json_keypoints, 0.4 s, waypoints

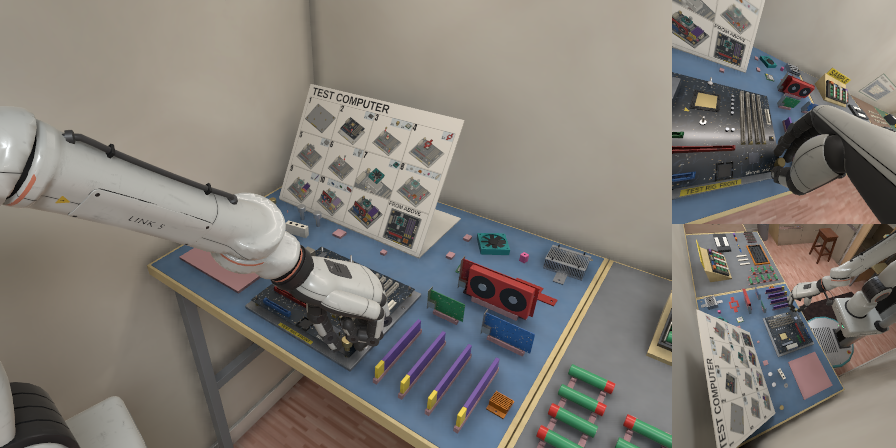R 516 7 49, 0 0 -100, 93 -37 0, 17, tips 21 47 177, 33 86 178, 9 86 177, -14 57 94, -30 55 85. Base. Camera 164 -453 667, 49 67 -56, 79 -61 -4
{"arm": {"points": [515.8, 8.0, 169.5, 498.6, 14.3, 49.5, 532.9, 0.7, 49.5], "thumb": [21.0, 47.4, 176.9], "index": [33.5, 85.6, 177.6], "middle": [8.9, 85.5, 177.5], "ring": [-14.2, 57.1, 93.7], "little": [-30.1, 55.3, 84.5]}, "base": [0.0, 0.0, 0.000]}

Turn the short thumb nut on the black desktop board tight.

{"arm": {"points": [515.5, 8.1, 169.5, 502.9, 13.4, 49.5, 528.9, 2.4, 49.6], "thumb": [21.0, 53.4, 176.9], "index": [33.5, 81.6, 178.7], "middle": [8.9, 81.5, 178.5], "ring": [-14.3, 57.2, 93.4], "little": [-29.7, 55.8, 84.3]}}
